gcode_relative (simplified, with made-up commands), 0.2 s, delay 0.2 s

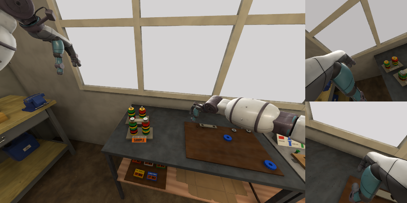R 874 -221 106, 3 29 -96, 100 -9 0, 27, tips 24 26 133, 25 91 135, 9 54 92. L 669 461 530, 0 0 -100, -99 -17 0, 119, tips 22 14 152, 30 -130 154, 6 -130 154. Base. Camera 172 9 661, 85 9 -52, 10 -99 0

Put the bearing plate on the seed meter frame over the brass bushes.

T1 G91 G1 X-5.0 Y-44.3 Z-9.5 A0.0 B0.0 C-0.6 S26.6
